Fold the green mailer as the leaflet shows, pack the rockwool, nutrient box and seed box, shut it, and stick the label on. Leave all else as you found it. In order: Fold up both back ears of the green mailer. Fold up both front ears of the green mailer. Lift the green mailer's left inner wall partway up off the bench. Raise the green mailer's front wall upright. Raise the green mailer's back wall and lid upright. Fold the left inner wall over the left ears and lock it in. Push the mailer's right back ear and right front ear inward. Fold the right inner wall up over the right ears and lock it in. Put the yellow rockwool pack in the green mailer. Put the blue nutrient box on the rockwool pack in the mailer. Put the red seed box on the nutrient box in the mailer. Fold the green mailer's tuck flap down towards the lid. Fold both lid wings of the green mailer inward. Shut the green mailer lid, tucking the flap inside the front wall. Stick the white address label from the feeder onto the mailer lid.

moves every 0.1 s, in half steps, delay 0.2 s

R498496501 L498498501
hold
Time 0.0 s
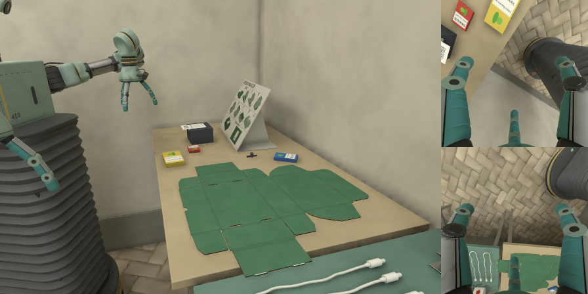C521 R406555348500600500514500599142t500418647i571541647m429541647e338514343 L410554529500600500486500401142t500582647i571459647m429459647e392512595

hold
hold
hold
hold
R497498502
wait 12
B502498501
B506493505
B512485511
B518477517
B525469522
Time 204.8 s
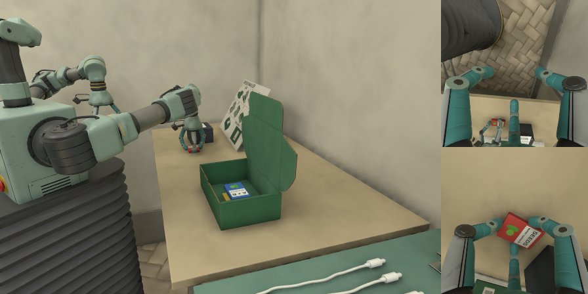C521 R465607541500600500479500598051t500469646i531517647m470516647e465544470 L375577532500600500421500561079t500547646i542476647m459476647e309534550

Ri487495496
hold
Rm513495496
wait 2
R500482497
R500462497
R500438497
R500418497500498500500
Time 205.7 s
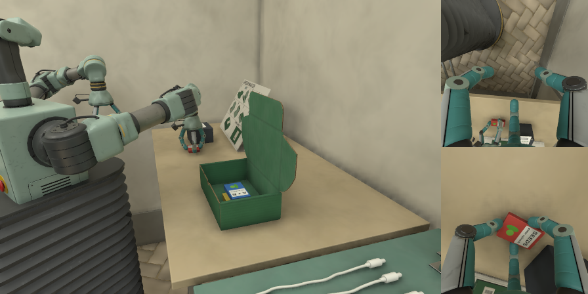C521 R465605542500600500479500598051t500469646i531517646m470516647e465542470 L375577532500600500421500561079t500547646i542476647m459476647e309534550

R499398496i486496496
R500384490500496500500
R508400461500496500500
R515426428500496500500
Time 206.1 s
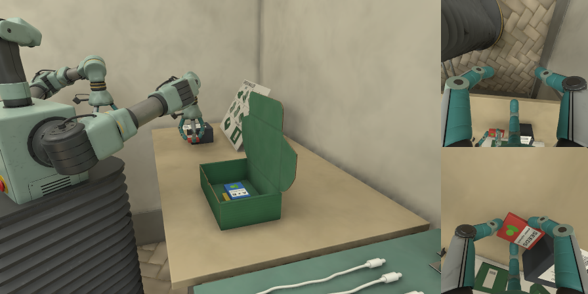C521 R465590542500600500477500597051t500469646i530517646m470516647e462533470 L375577532500600500421500561079t500547646i542476647m459476647e309534550

R522466392
R526498371501496502500
R530506360m514496496
R535484356498496501500
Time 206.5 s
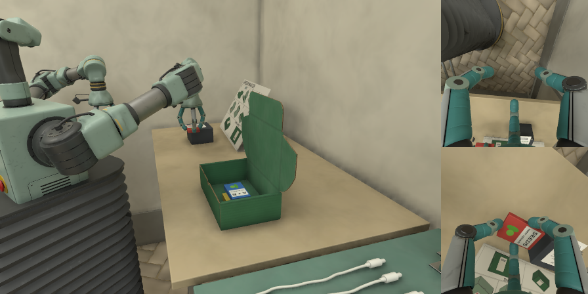C521 R468582527500600500476500597050t500469646i530518646m470516647e475525456 L375577532500600500421500561079t500547646i542476647m459476647e309534550

R541466354498496501500
R550464352
R559476351
R566488350
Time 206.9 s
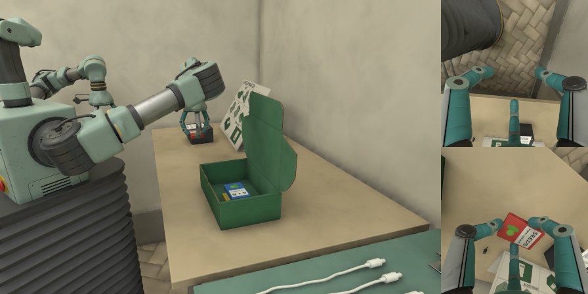C521 R475579503500600501473499596050t500470646i530518646m470517647e490523434 L375577532500600500421500561079t500547646i542476647m459476647e309534550

R566496350
R566498350
R566498350
R567498352
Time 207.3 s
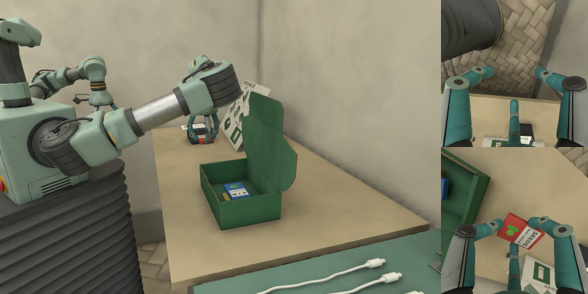C521 R486578478500600501473499596050t500470646i530518646m470517647e498523408 L375577532500600500421500561079t500547646i542476647m459476647e309534550

R565498353
R565498356
R560498362
R554498374
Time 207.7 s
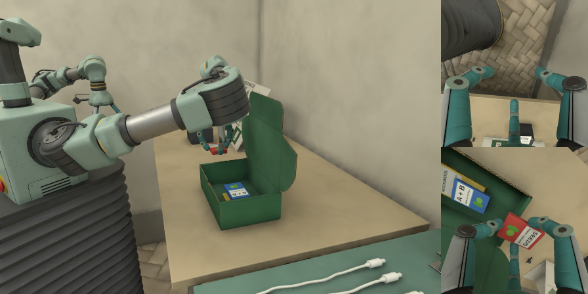C521 R498578453500600501473499596050t500470646i530518646m470517647e499528383 L375577532500600500421500561079t500547646i542476647m459476647e309534550

R548498392
R541496410
R530496434
R516496462
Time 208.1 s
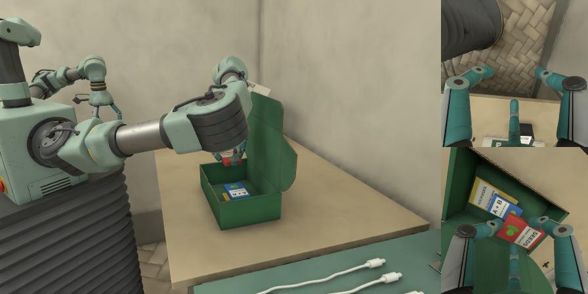C521 R506578434500600501473499596050t500470646i530518646m470517647e496534365 L375576531500600500421500561079t500547646i542476647m459476647e309534550

R503496485
hold
hold
hold
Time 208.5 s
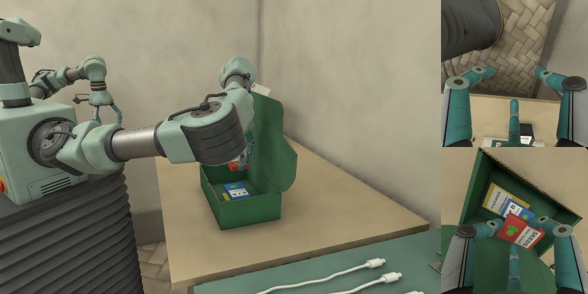C521 R509578429500600500473500596050t500470646i530518646m470517647e495536362 L375577532500600500421500561079t500547646i542476647m459476647e309534550

hold
Rt500506498i486496496m514497496
R497496502
hold
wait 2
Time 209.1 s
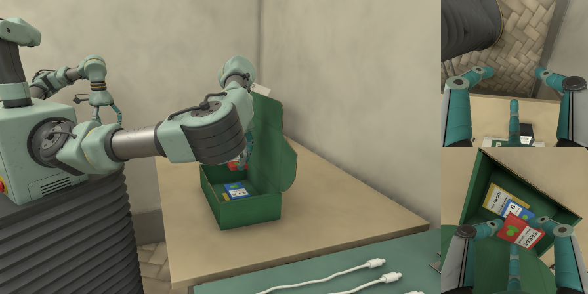C521 R508578429500600500473500596051t500470646i531518646m470517647e496535362 L375577531500600500421500561079t500547646i542476647m459476647e309534550

hold
R500522500
R501548502
R501570502
R498574501
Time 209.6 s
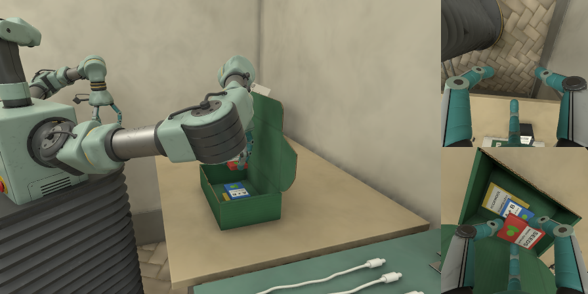C521 R509579429500600500473500596051t500470646i531518646m470517647e496537362 L375577532500600500421500561079t500547646i542476647m459476647e309534550

R497566500
R497556500e500514497
R497542500
R497530500
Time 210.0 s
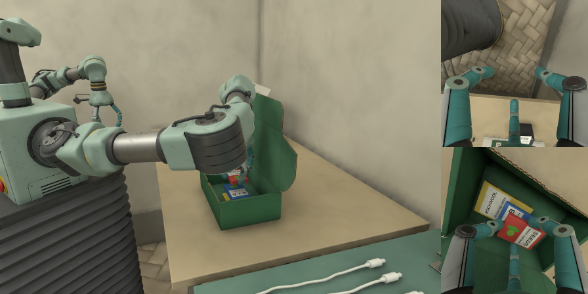C521 R509592430500600500473500596051t500470646i531518646m470517647e496541361 L375577532500600500421500561079t500547646i542476647m459476647e309534550

R497516500
hold
hold
hold
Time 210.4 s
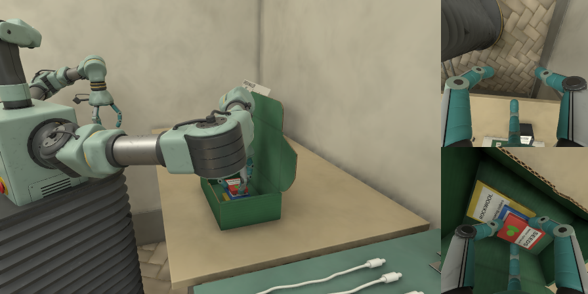C521 R509597430500600500473500596051t500470646i531518646m470517647e496542361 L375576532500600500421500561079t500547646i542476647m459476647e309534550

hold
Rt500502499i493498498m507498498
Rt500499500i499500500m501500500
Rt500498500i501501500m499501500
Rt500497500i502501500m498501500
Rt500496500i503502500m497502500
Rt500491501i506504500m494504500
Rt500489501i507504500m493504500
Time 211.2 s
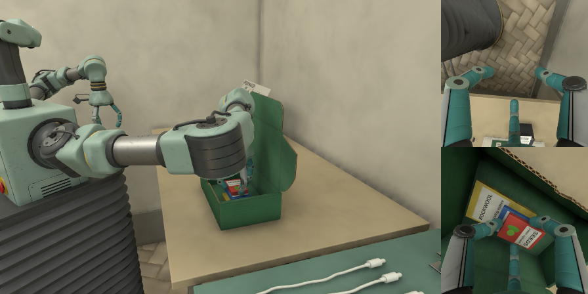C521 R509598430500600500473500596056t500467646i533519647m468519647e496542361 L375577532500600500421500561079t500547646i542476647m459476647e309534550

Ri504502500
Rt500495500
hold
hold
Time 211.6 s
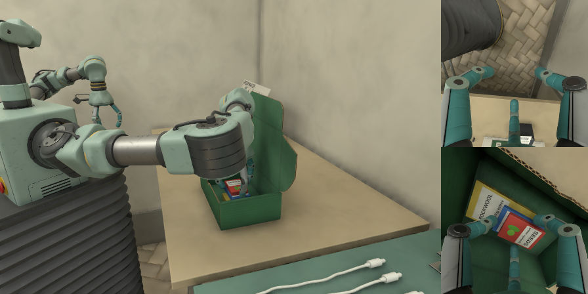C521 R509598430500600500473500596073t500457647i539523647m461522647e496542361 L375577532500600500421500561079t500547646i542476647m459476647e309534550

hold
R499482498
R499456498
R497426500
R494404499
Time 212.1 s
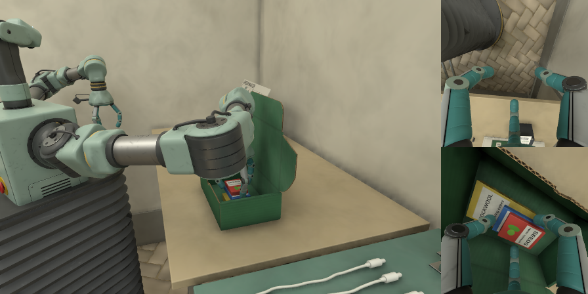C521 R509595430500600500473500596074t500455647i539523647m461523647e496542361 L375577532500600500421500561079t500547646i542476647m459476647e309534550

R477404510500492500500
R448420531500480500500
R418446554500466500500
R397470573500456500500e511450570
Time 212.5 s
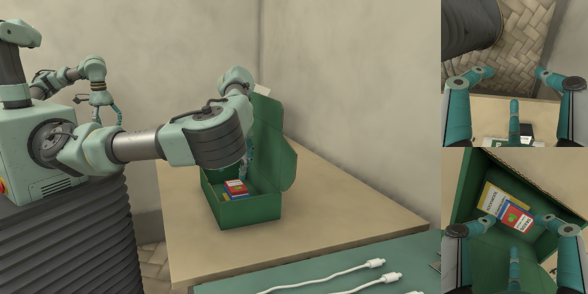C521 R506581431500600500469500595074t500455647i539523647m461523647e496536363 L375576531500600500421500561079t500547646i542476647m459476647e309534550

R386486581500450500500e511450583
R381492582500448500500
R386494578500450500500
R394496572501454502500
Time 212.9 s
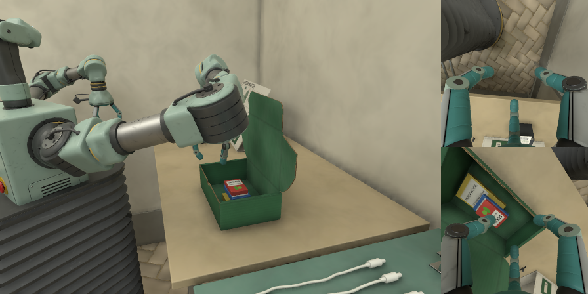C521 R488577444500600500445500584074t500455647i539523647m461523647e498527375 L375577532500600500421500561079t500547646i542476647m459476647e309534550

R406496565501458502500
R417496557501464502500
R439496542501472502500
R463498524
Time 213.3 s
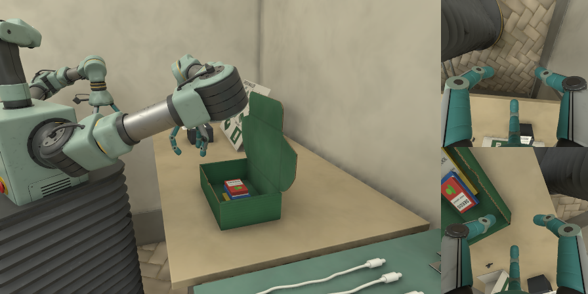C521 R472576456501600500426501567074t500455647i539523647m461523647e498522391 L375577532500600500421500561079t500547646i542476647m459476647e309534550

hold
hold
hold
hold
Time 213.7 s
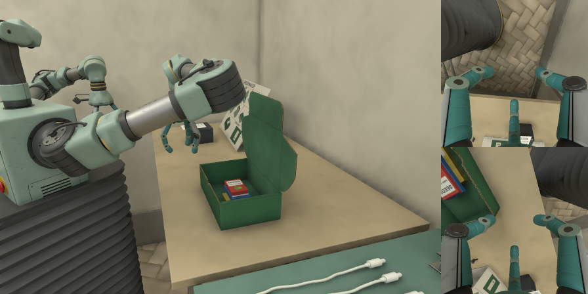C521 R467576459500600500421500562074t500455647i539523647m461523647e498521396 L375577532500600500421500561079t500547646i542476647m459476647e309534550

hold
hold
R500498497
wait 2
R499494498 L499496498
R499488498e498486504 L499488498e503490500
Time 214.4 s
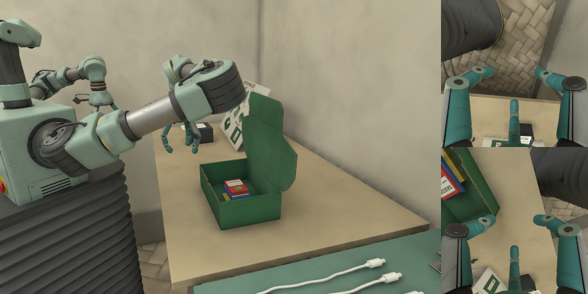C521 R468577459500600500421500562074t500455647i539523647m461523647e498521396 L375577532500600500421500561079t500547646i542476647m459476647e309534550

R499476498e498474504 L499476498e503480500
R499464498e500462503 L499462498e503466500
R499452498e501454504 L499452498e503456500
R499442498e501446504 L499442498e503446500
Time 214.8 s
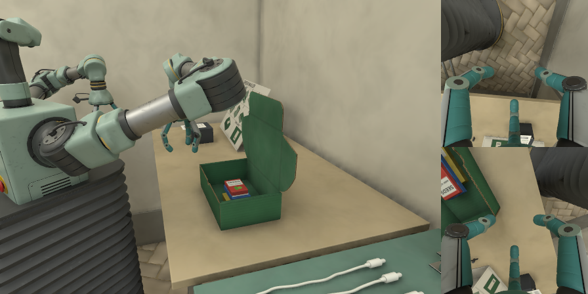C521 R468574459500600500421500562074t500455647i539523647m461523647e498518396 L375574532500600500421500561079t500547646i542476647m459476647e309531550

R499430498e498438504 L499432498e503438500
R499432498e498438504 L499432498e503438500
R499434498e498440504 L499434498e503438500
R499440498e501444504 L500440497e503442500
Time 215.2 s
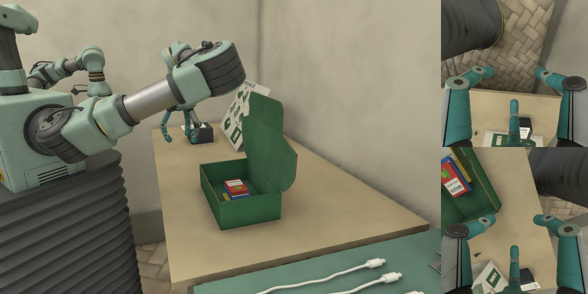C521 R468564459500600500421500562074t500455647i539523647m461523647e497508396 L375565532500600500421500561079t500547646i542476647m459476647e309522550

R499442498e501444504 L500442497e503444500
R499442498e501444504 L499444498e503446500
R499444498e501444504 L499444498e501446502
R499440498e500442503 L498440497e503444500
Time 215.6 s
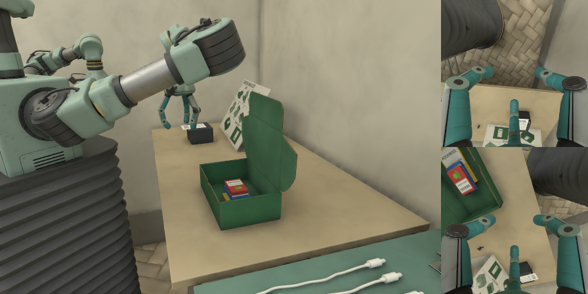C521 R468554459500600500421500562074t500455647i539523647m461523647e497498396 L375554532500600500421500561079t500547646i542476647m459476647e309512550

R499442498e501446504 L498442497e503444500
R499440498e500444503 L498440497e503444500
R499442498e501446504 L499442498e503446500
R499444498e501446504 L499442498e503446500
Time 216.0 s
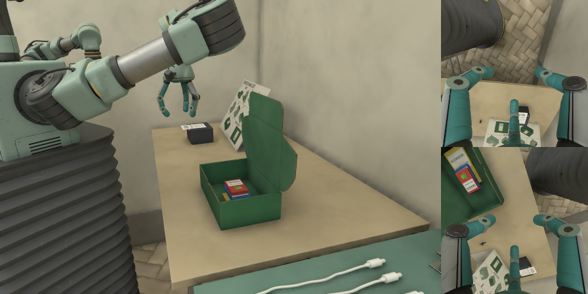C521 R468545459500600500421500562074t500455647i539523647m461523647e497489396 L375545532500600500421500561079t500547646i542476647m459476647e309502550

R499444498e501446504 L499444498e503446500
R499444498e501446504 L499444498e503446500
R499444498e501446504 L499444498e503446500
R498442497e500444503 L499442498e503444500
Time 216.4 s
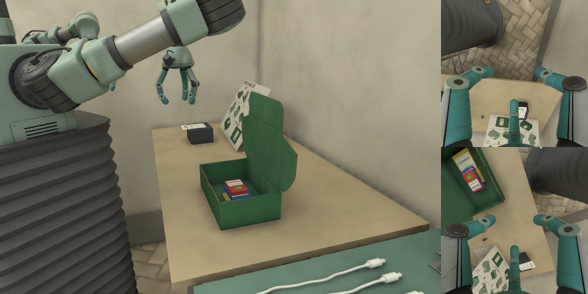C521 R468535459500600500421500562074t500455647i539523647m461523647e497479396 L375535532500600500421500561079t500547646i542476647m459476647e309493550

R498444497e501446504 L499444498e503446500
R498450497e501448504 L499452498e501450502
R499462498e502460506 L499462498e502460503
R499478498e502474506 L498476497
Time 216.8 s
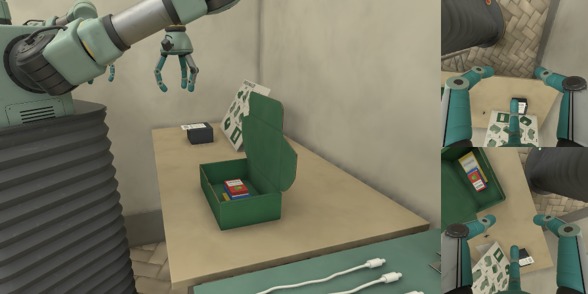C521 R468526459500600500421500562074t500455647i539523647m461523647e497470395 L375526532500600500421500561079t500547646i542476647m459476647e309483550

hold
hold
hold
L499496498
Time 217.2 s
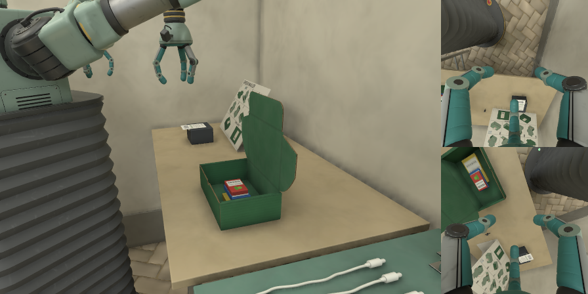C521 R468523459500600500421500562074t500455647i539523647m461523647e498467396 L375523532500600500421500561079t500547646i542476647m459476647e309480550

hold
hold
B500499497
B501498486
R500496497 B502496471
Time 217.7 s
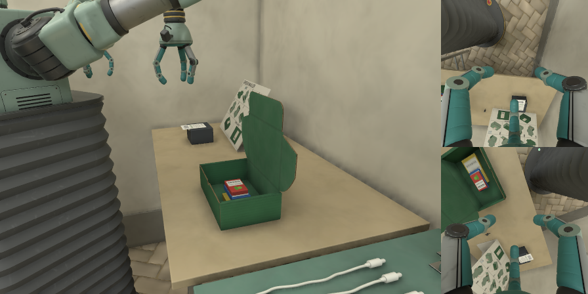C521 R468523459500600500421500562074t500455647i539523647m461523647e498467395 L375523532500600500421500561079t500547646i542476647m459476647e309480550

B502494455
B503492442
B503490431
B504489425
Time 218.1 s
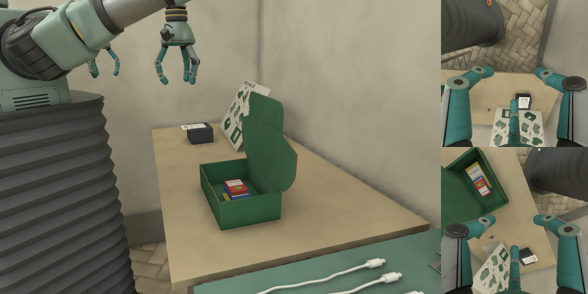C521 R472522450500600500427500569074t500455647i539523647m461523647e496467380 L386523530500600500427500568079t500547646i542476647m459476647e326480555

B504488423
B504489424
B503490429
B502491437
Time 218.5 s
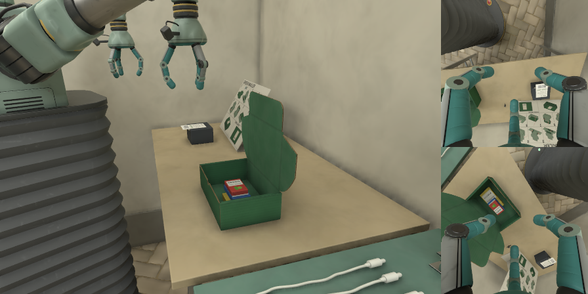C521 R481523424500600500443500582074t500455647i539523647m461523647e489467351 L413523521500600500443500582079t500547646i542476647m459476647e360480558

B502493449
B502495463
B501497480
hold
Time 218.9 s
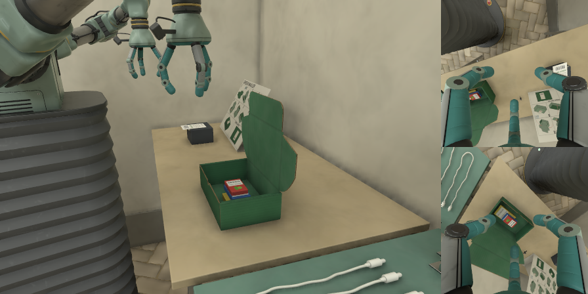C521 R482523403500600501458499591074t500455647i539523647m461523647e479467331 L432523509500600500457500590079t500547646i542476647m459476647e384480556

hold
hold
hold
hold
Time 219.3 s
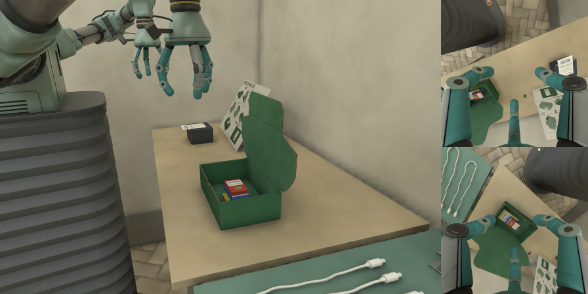C521 R482523400500600500460500591074t500455647i539523647m461523647e479467330 L435523508500600500459500591079t500547646i542476647m459476647e385480555

hold
R516506488506512511500t500504500i496498500m504498500 L522504480488490504500t500496500i496502500m503502500
R533516477513524523500t500512500i490494500m511494500 L545510463476482508500t500488500i489506500m510506500
R553526467520536535500t500512500i490494500 L573518444463470514500m510506500
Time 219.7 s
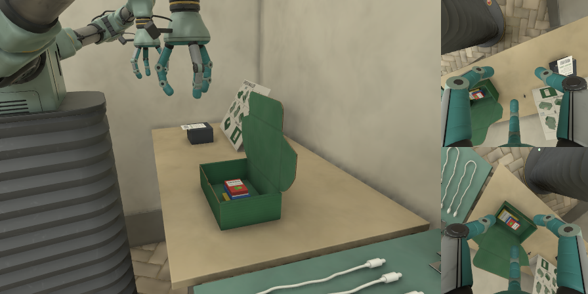C521 R482523400500600500460500592074t500455647i539523647m461523647e479467330 L435523508500600500459500591079t500547646i542476647m459476647e386481555

R566534458524544544500t500513500i489494500m511494500 L588522431458466518500t500488500i489506500m510506500
R576538454528550549500t500513500i489494500m511493500 L601526419450460521500t500489500i489506500m511506500
R580542450530554555500t500503499i497498499m503498499 L609528413445456520500t500489500i489506500m511506500
R584540458531558557500t500505499i493496498m507496498 L613530407440452521500i493504500m507505500
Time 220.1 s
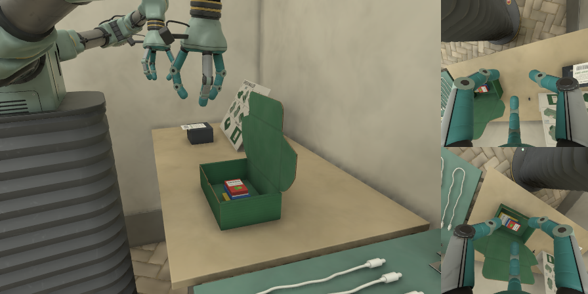C521 R491527396481597513481483597047t500470647i527516647m472516647e477478321 L446526498494598479444514582053t500534646i530483647m469482647e399489552

R585536469531558557500t500503500i497498500m504498500 L614530409440450521500t500496499i495503498m505503498
R587532485531560557500 L615532410439450522500t500498500i497502500m503502500
R590528498531560557500t500500501i500500501m500500501 L619532418439450522500i497502499m503502499
R592522514531560557500t500504498i495497498m504497498 L628532436436450522500t500496499i494503498m506504498
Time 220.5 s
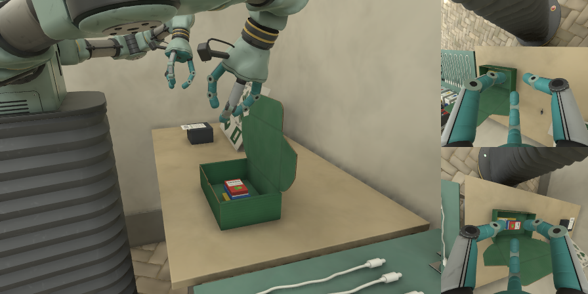C521 R505534390459582540522466591032t500476646i521512646m479512646e478489318 L466531482492584446422528556033t500524646i521488646m479488646e413505544

R594518526531558557500t500501500i498499500m501499500 L635530461436448522500t500500501i499500500m501500500
R593516532531558557500 L639528490437448523500t500497499i496502499m504502499
R588516535530558555500 L638524512440450521500t500500501i502499502m498499502
R577514537529554551500 L630522521446456519500t500497499i498501499m502501499
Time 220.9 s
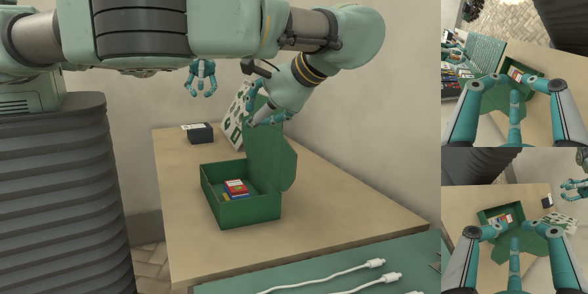C521 R521537392454556569562465570027t500479646i519511646m481511646e484498325 L488535470501558419407530520026t500522646i517490645m482490645e422522534

R565512538526548546500 L615518517452460517500t500501501i502499501m498499501
R551510536522540538500 L596514506460466513500i502499501
R539506533517534532500 L577510498467472510500
R521502524512522521500 L548506496479482506500
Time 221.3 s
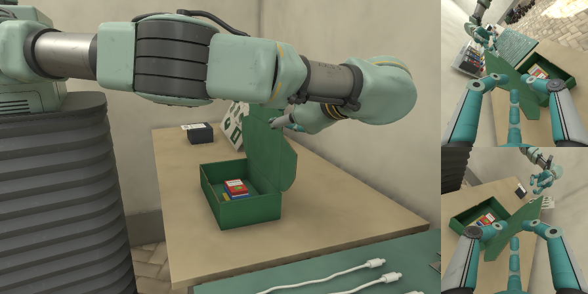C521 R535539399465530589588479542028t500478647i519511647m481511647e487508333 L511539473518531407402518488025t500521646i517490646m482490646e431527522

R507498515506512511500
R498496507
hold
hold
